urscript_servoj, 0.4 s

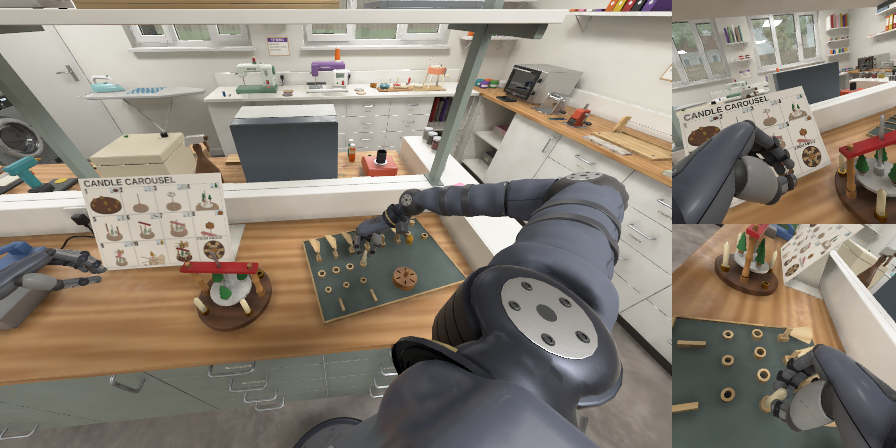R joints 93 93 -121 101 122 -36 -45, 403 -437 72, -10 15 -98, 85 52 -1, 7, tips 15 35 124, 24 58 125, 6 57 125, -10 40 66, -22 39 59. L joints 65 33 -54 52 123 -61 -42, 685 152 212, -9 -62 -78, -69 60 -40, 5, tips 15 -37 125, 21 -57 126, 4 -57 126, -12 -57 122, -28 -60 109. Torso joints 779. Base. Head -41 43. Camera 112 -55 636, 55 -48 -68, -66 -75 0
servoj([1.6227, 1.6289, -2.1201, 1.7559, 2.1279, -0.6326, -0.7874]) # right
rq_move(235) # right
set_thumb([0.015, 0.035, 0.124]) # right
set_index([0.024, 0.058, 0.125]) # right
set_middle([0.006, 0.057, 0.125]) # right
set_ring([-0.010, 0.040, 0.066]) # right
set_little([-0.022, 0.039, 0.059]) # right
servoj([1.1298, 0.5693, -0.9373, 0.9034, 2.1392, -1.0646, -0.7257]) # left
rq_move(242) # left
set_thumb([0.015, -0.037, 0.125]) # left
set_index([0.021, -0.057, 0.126]) # left
set_middle([0.004, -0.057, 0.126]) # left
set_ring([-0.012, -0.057, 0.122]) # left
set_little([-0.028, -0.060, 0.109]) # left
set_torso([0.779])
set_base([0.000, 0.000, 0.0000])
set_head([-0.7225, 0.7501])

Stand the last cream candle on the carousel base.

servoj([1.6468, 1.6733, -2.0414, 1.7973, 2.0572, -0.7221, -0.6997]) # right
rq_move(255) # right
set_thumb([0.015, 0.041, 0.122]) # right
set_index([0.023, 0.055, 0.124]) # right
set_middle([0.006, 0.053, 0.124]) # right
set_ring([-0.010, 0.040, 0.060]) # right
set_little([-0.020, 0.039, 0.056]) # right
servoj([1.1302, 0.5685, -0.9374, 0.9021, 2.1391, -1.0648, -0.7260]) # left
rq_move(241) # left
set_thumb([0.015, -0.036, 0.125]) # left
set_little([-0.028, -0.059, 0.109]) # left
set_base([0.000, 0.000, -0.0002])
set_head([-0.7209, 0.7508])
